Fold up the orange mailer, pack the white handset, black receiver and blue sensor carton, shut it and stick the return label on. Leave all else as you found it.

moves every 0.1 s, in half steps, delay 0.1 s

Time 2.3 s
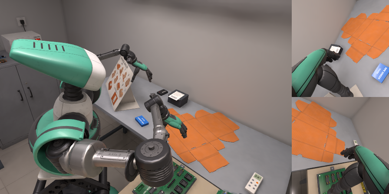C532 R537660421499600499599501517096t515488623i521606624m504606625r487607622l472604602e509600332 L500641523500600500401500484096t515512623i521394624m504394625r487393622l472396602e397623530

Re497478505 Le489470496
Re497478505 Le491474498
R500496500e497482505 Le491476498
Re499486504 Le493482497
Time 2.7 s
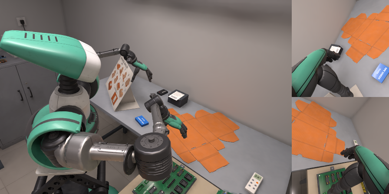C532 R537660421499600500599501517096t515488623i521606624m504606625r487607622l472604602e508595333 L500640523500600500401500484096t515512623i521394624m504394625r487393622l472396602e395617530

L500496500
Re499490502 Le496488499
hold
hold
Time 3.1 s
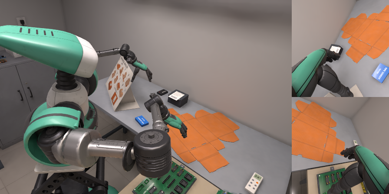C532 R537660421499600500599501517096t515488623i521606624m504606625r487607622l472604602e508593333 L500641523500600500401500484096t515512623i521394624m504394625r487393622l472396602e394614529

hold
hold
hold
hold
hold
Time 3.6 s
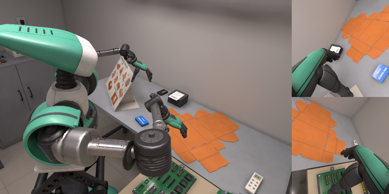C532 R537660421499600500599501517096t515488623i521606624m504606625r487607622l472604602e508593333 L500641523500600500401500484096t515512623i521394624m504394625r487393622l472396602e393613529

Li499500500m500510500r500504501
Li497500500m500534493r500524499l501512505
Li495500500m501555471r501558481l504543504
Li495500500m502550457r502561455l507563481
Lm502529460r503540449l506551455
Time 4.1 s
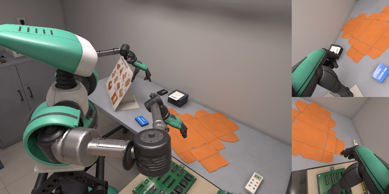C532 R537660421499600500599501517096t515488623i521606624m504606625r487607622l472604602e508593333 L500640523500600500401500484080t515512623i517395624m505439609r487435614l474423609e393613529

Lm501509478l503524457
Lm501503492
Lm500500495l500500494
Lm500500496r500500496l500500496
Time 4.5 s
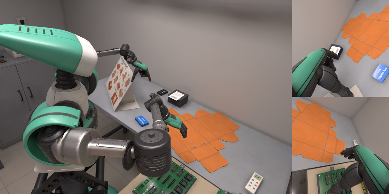C532 R537660421499600500599501517096t515488623i521606624m504606625r487607622l472604602e508593333 L500640523500600500401500484072t515512623i515395624m506457578r490460570l478461563e393613529

hold
Lr500500498l501500498
Lr500500499l501500499
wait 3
L480490484498496509500t500496501i500509502e500508500
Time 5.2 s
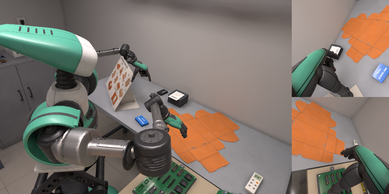C532 R537660421499600500599501517096t515488623i521606624m504606625r487607622l472604602e508593333 L500640523500600500401500484072t515512623i515395624m506456575r490460566l479461560e393613529

L462482468498494517500t500491502i500515502e511516502
L451478458497494521500t500489501i500516497e517520502
L454480460497494521500t500488500i500512493e519518504
L469484474497496515500t500490496i500510486
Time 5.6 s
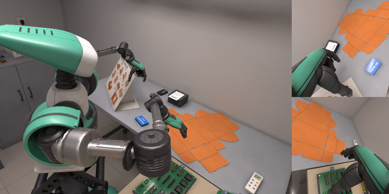C532 R537660421499600500599501517096t515488623i521606624m504606625r487607622l472604602e508593333 L492637517490599498403490480054t515503625i515411624m506456575r490460566l479461560e395616530

Lt500490491i501510486
Lt501487483i500504492
Li500503495
Lt500495492i500501498
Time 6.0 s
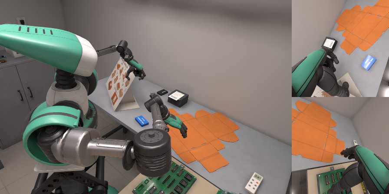C532 R537660421499600500599501517096t515488623i521606624m504606625r487607622l472604602e508593333 L489636515485599497403485479034t517487613i516421610m506456575r490460566l479461560e396617530

Lt499500500i500500499
Lt500496500i501505498m500500498r500499499l500499499
Lt499499499i500502499m500500499r500499500
Lt500494498i501506498m500500498r500500498l500499498e510518500
Lt500501500i500499501m500500501r500500501l500500501e518530500
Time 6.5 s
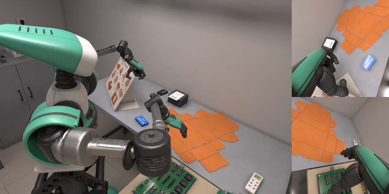C532 R537660421499600500599501517096t515488623i521606624m504606625r487607622l472604602e508593333 L489636515485599497403485479027t516483608i516425607m506456573r490460565l479461559e396617530

L500500498t500501499i499497501e516536498
L500502498i499496501e518534498
Le520534497
Le524536496
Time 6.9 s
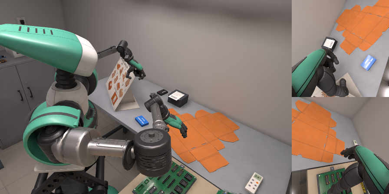C532 R537660421499600500599501517096t515488623i521606624m504606625r487607622l472604602e508592333 L489636515485599497403485479028t516483607i516423608m506456574r490460566l479461560e399623530

Le523538495
Le527538494
L501500498e531542493
Le535544490
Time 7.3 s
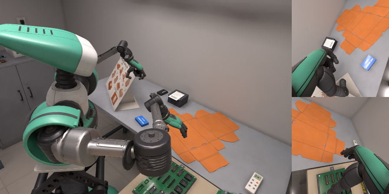C532 R537660421499600500599501517096t515488623i521606624m504606625r487607622l472604602e508592333 L489636515485599497404485478029t516483607i516423608m506456574r490460566l479461560e404631529

Le538546487
Le541548482
Le543546482
hold
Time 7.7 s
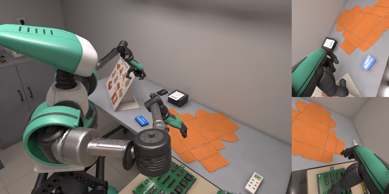C532 R537660421499600500599501517096t515488623i521606624m504606625r487607622l472604602e508593333 L489636515485599497404485478029t516483607i516423608m506456574r490460566l479461560e411640526

hold
L500498500
hold
hold
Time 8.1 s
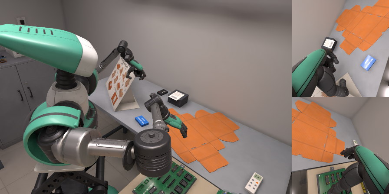C532 R537660421499600500599501517096t515488623i521606624m504606625r487607622l472604602e508593333 L489636515485599497404485478029t516483607i516423608m506456574r490460566l479461560e414643525

Le505504497
L503508497500502500500
L510528489499506502500e503520487
L516556480499510502500e501536477
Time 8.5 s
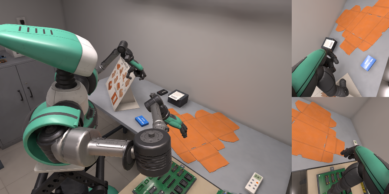C532 R537660421499600500599501517096t515488623i521606624m504606625r487607622l472604602e508592333 L490637515485599497403485479029t516483607i516423608m506456574r490460566l479461560e415644524

L525580467497514503500e502554463
L529604448497520503500e498568447
L532616427496526501500e499576433
L531624402497530497500e495582415
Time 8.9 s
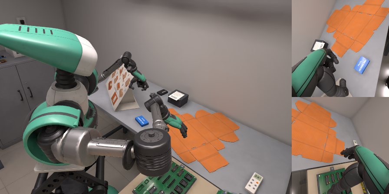C532 R537660421499600500599501517096t515488623i521606624m504606625r487607622l472604602e508592333 L494654507482598497402482490029t516483607i516423608m506456574r490460566l479461560e415654518

L529620380496534493500e493582401
L529604360497536488500e491576389
L526584348496536484500e491566383
L521558343495534481500e488554380
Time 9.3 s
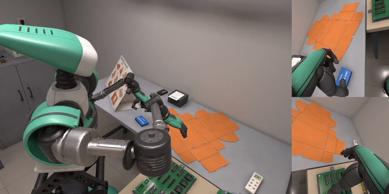C532 R537660421499600500599501517096t515488623i521606624m504606625r487607622l472604602e508593333 L500678483486599499402486514029t516483607i516423608m506456574r490460566l479461560e414669499

L517534346495532479500e487540382
L516510359496528476500e489528390
L515492379496524476500e490518404
L511484405497518478500e490510422
